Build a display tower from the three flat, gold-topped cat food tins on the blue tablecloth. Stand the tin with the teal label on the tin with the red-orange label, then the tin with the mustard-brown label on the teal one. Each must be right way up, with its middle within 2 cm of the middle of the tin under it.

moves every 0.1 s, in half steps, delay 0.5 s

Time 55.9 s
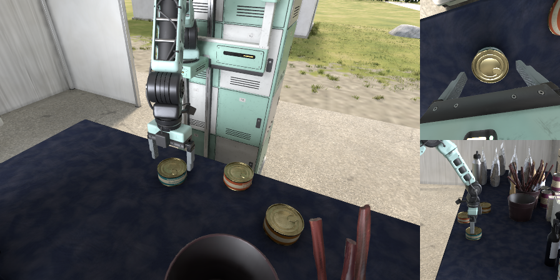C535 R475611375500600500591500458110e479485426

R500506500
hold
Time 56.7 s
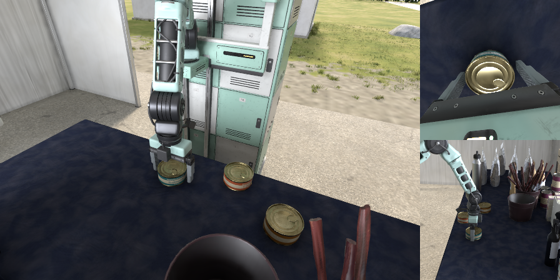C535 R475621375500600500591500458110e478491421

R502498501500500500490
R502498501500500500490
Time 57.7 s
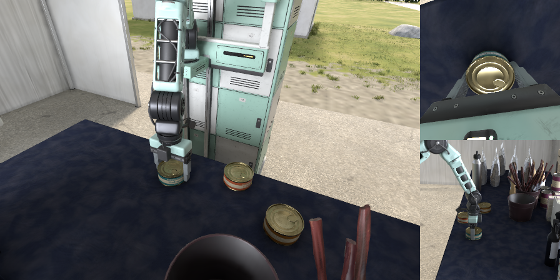C535 R475621375500600500591500458086e478491421

R513452500
R529440498
R559436497
R584444495
R602458495
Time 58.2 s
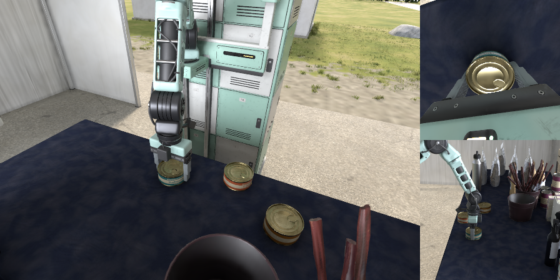C535 R475621375500600500591500458086e479491422

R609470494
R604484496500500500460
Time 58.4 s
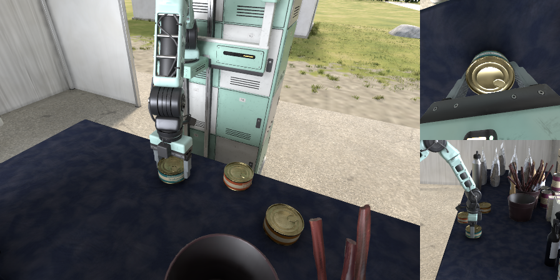C535 R476617375500600500591500458086e479488423

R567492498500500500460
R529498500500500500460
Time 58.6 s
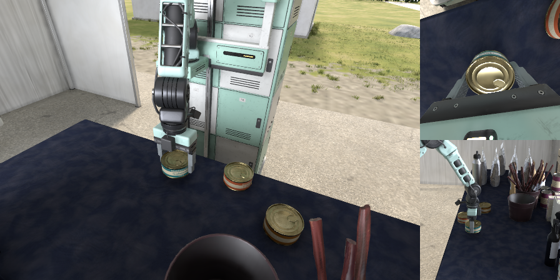C535 R483610374500600500591500458085e485483428

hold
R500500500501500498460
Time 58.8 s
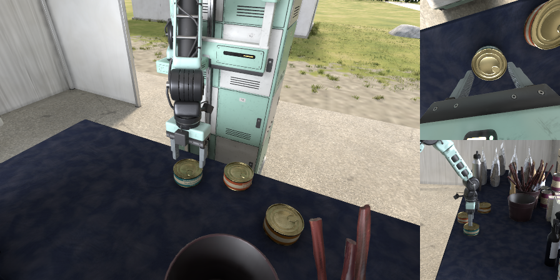C535 R493606374500600500591500458076e491482430

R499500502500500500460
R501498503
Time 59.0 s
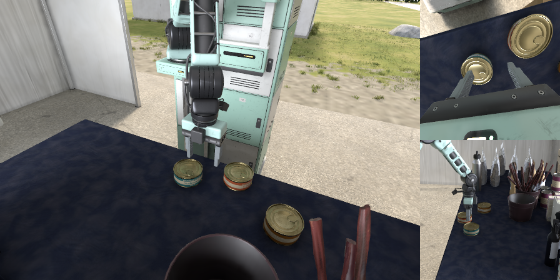C535 R501605373500600500591500458076e494483430

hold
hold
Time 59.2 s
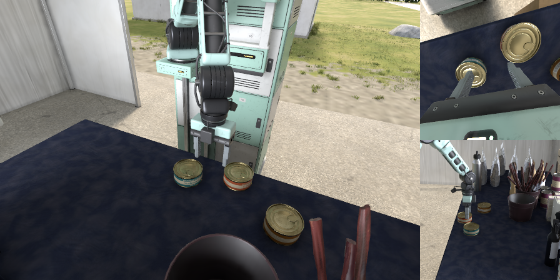C535 R504605373500600500591500458070e496483431

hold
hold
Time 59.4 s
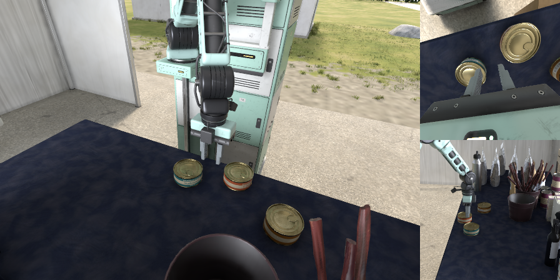C535 R504605373500600500591500458036e496483430

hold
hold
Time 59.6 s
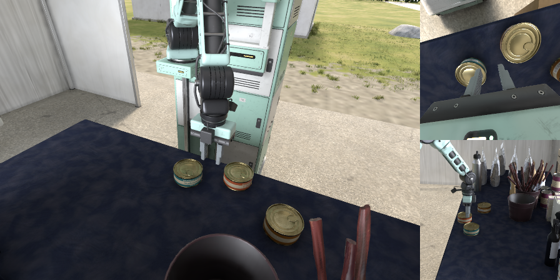C535 R504605373500600500591500458036e496483430

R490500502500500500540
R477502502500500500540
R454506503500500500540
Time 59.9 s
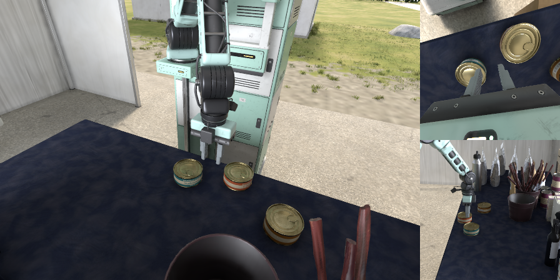C535 R504605373500600500591500458036e496483430

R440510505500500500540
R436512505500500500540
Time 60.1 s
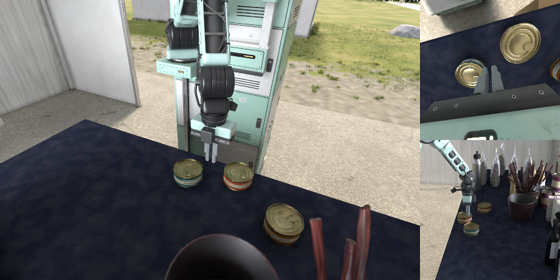C535 R504605373500600500591500458000e496483430

R443512504500500500540
R458512505500500500540
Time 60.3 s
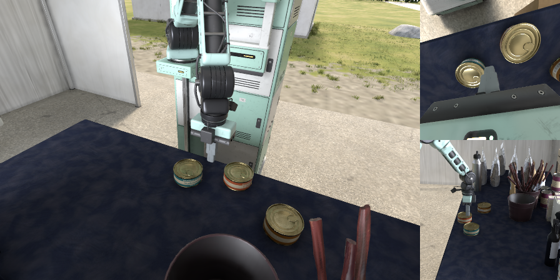C535 R504605373500600500591500458000e496483430

R473510505500500500540
R490506502500500500530
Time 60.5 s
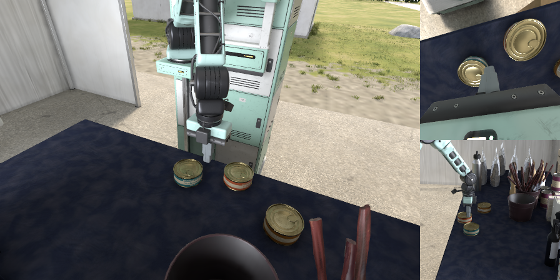C535 R498606373500600500591500458010e492483429

hold
hold
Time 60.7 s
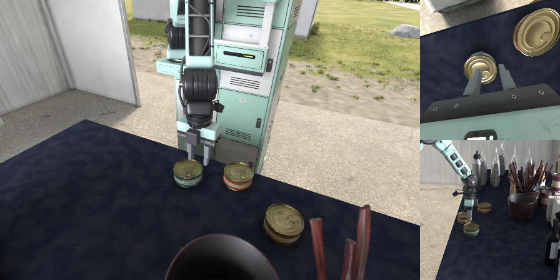C535 R492607374500600500591500458055e488483428

hold
R499508502
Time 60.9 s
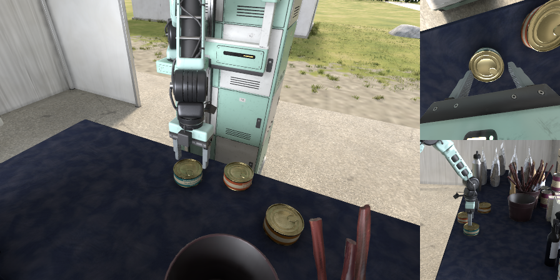C535 R488608374500600500591500458095e486483428

R499520502
R499538502
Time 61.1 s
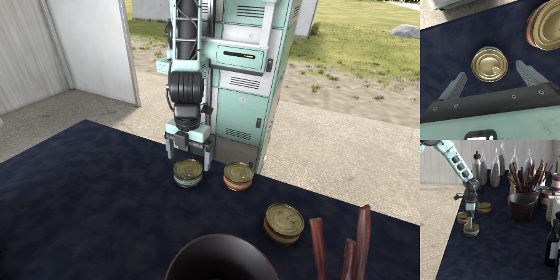C535 R487609374500600500591500458110e486484427

R500546500
R499546502
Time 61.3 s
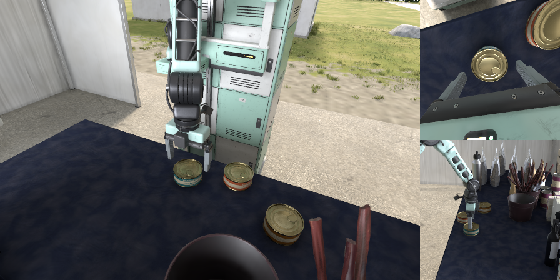C535 R487609374500600500591500458110e486484427

R499538502
R500524500
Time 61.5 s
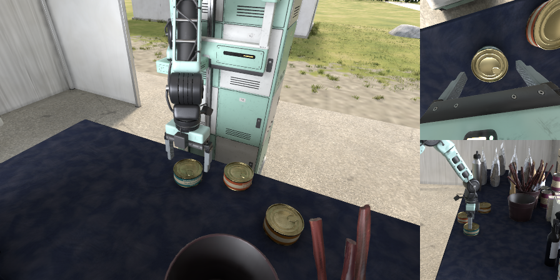C535 R487610374500600500591500458110e486484427

R502514501
R502506501
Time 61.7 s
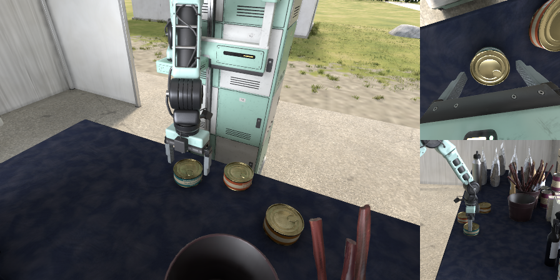C535 R487614374500600500591500458110e486486426

hold
hold
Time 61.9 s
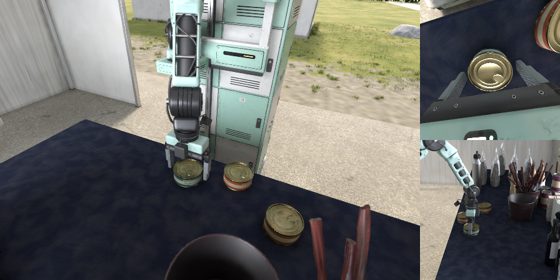C535 R487619374500600500591500458110e486489423

R500498500500500500460
R500498500500500500460
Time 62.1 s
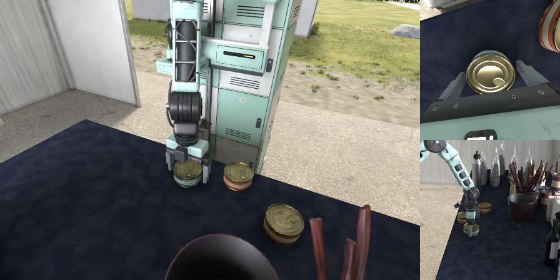C535 R487621374500600500591500458110e486492422

R500498500500500500460
R501498503
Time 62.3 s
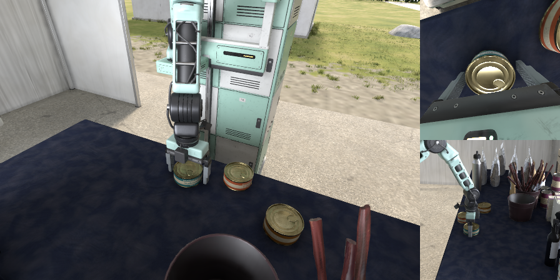C535 R487622374500600500591500458110e486492421

R501498503497500501460
R501498503499500502460
R501498503500500500490
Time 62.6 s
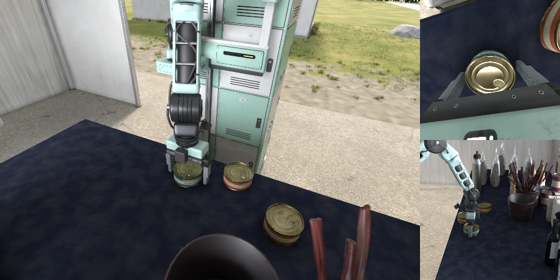C535 R487622374500600500591500458110e486492421

R502498501500500500490
R500498500500500500490
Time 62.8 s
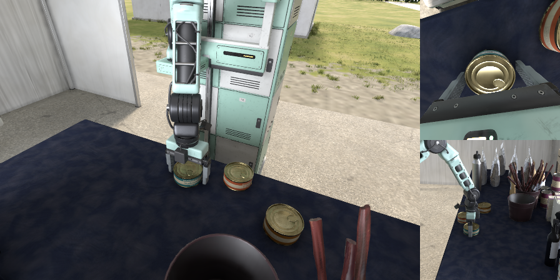C535 R487622374500600500591500458092e486492421

hold
hold
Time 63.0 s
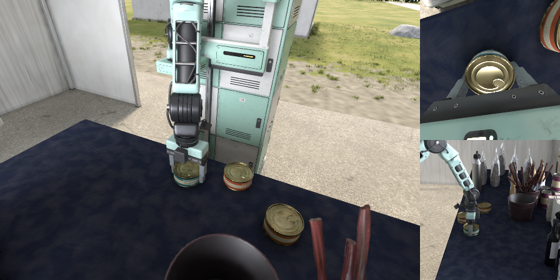C535 R487622374500600499591500458086e486492422

hold
hold
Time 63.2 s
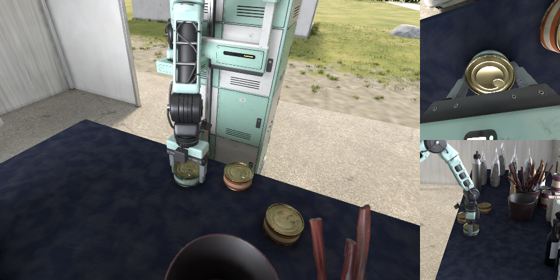C535 R487622374500600500591500458086e486492422

hold
R501488503
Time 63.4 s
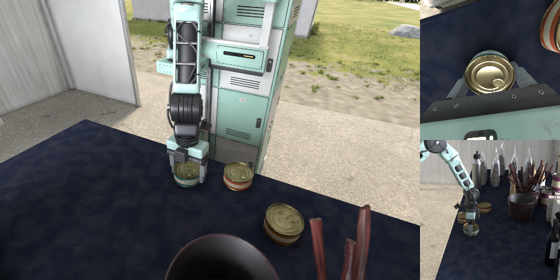C535 R487622374500600500591500458086e486492421

R504474502
R513450501
R527436499
R554432499
R579440497
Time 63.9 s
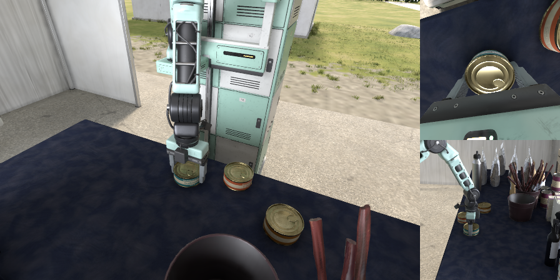C535 R487622374500600500591500458086e486492421

R599456496
R605470492
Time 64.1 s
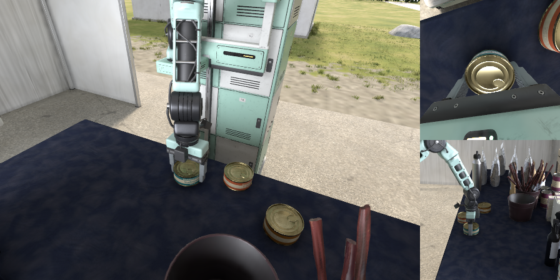C535 R487619374500600500591500458086e487489423

R606484495
R597494495498500499500
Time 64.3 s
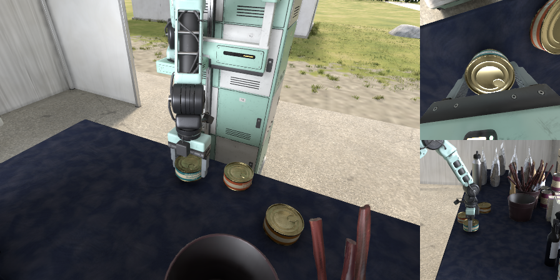C535 R490613374500600500591500458086e489485427

R581504496
R566512496
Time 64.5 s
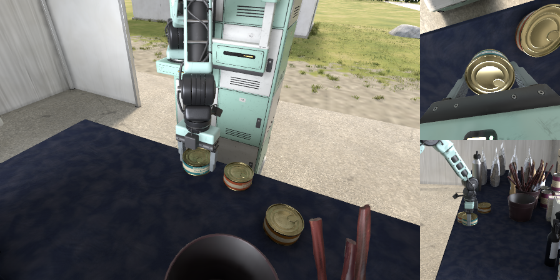C535 R496608373500600500591500458086e492484428

R538516498
R520516500
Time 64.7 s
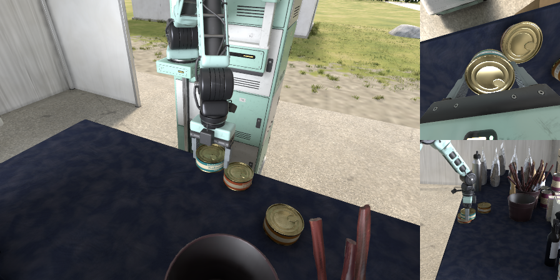C535 R507605373500600500591500458086e497484430

R504510500
hold
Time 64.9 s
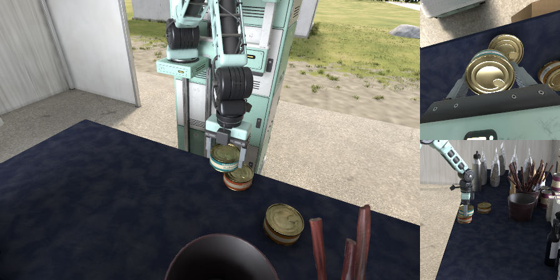C535 R516605372500600500591500458086e503485431

hold
R499498502
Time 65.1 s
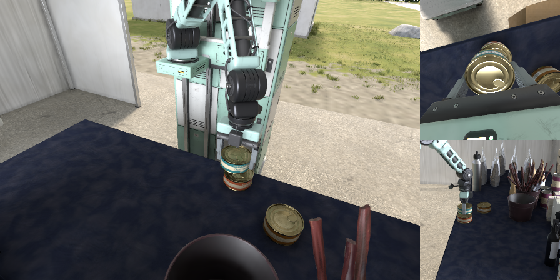C535 R523606371500600500591500458086e506488431

hold
R499502502
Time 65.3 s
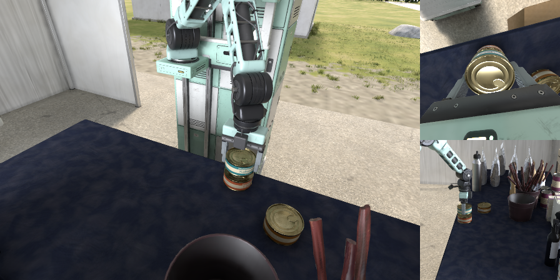C535 R525608371500600500591500458086e508489430

R499508502
R499512502
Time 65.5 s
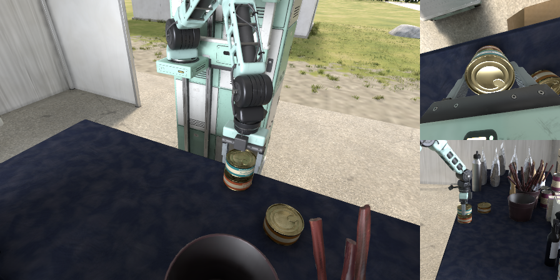C535 R526608371500600500591500458086e508490430

R500514500
R498512499
hold
R499502502500500500524
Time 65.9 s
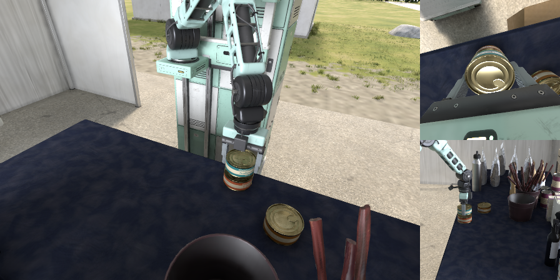C535 R526609371500600500591500458086e508490430

hold
hold
